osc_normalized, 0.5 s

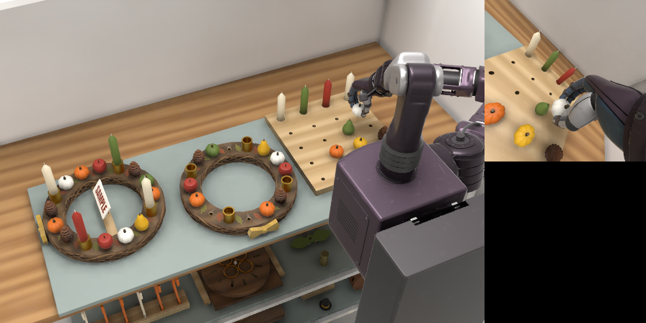R 503 -243 991, 1 0 -100, 100 2 1, 29, tips 13 18 104, 20 59 105, 5 60 105, -8 33 49, -18 34 44. Base. Camera -514 516 2074, 64 -27 -72, -40 -92 -1

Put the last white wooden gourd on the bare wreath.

[-0.166, 0.721, 0.004, -0.002, 0.003, 0.535, 0.64, -0.004, -0.016, 0.009, 0.003, 0.008, 0.003, -0.003, 0.013, 0.007, -0.002, 0.006, -0.005, 0.000, 0.000, 0.000, 0.000, 0.000, 0.000]
